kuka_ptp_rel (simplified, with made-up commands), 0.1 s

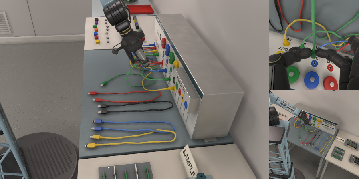R joints -31 94 -55 120 -36 -54 -12, 615 -249 968, 40 -25 -88, 23 96 -17, 9, tips 0 -18 157, 30 94 176, 0 14 160, -30 94 177. Torso joints 857. Camera 34 -1026 1566, 44 65 -62, 84 -54 3

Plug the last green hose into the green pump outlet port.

PTP_REL {A1 1.98, A2 0.55, A3 -0.35, A4 -1.67, A5 0.31, A6 0.07, A7 -0.14}
GRIP(0.0)
SET_torso({t1 -0.9})
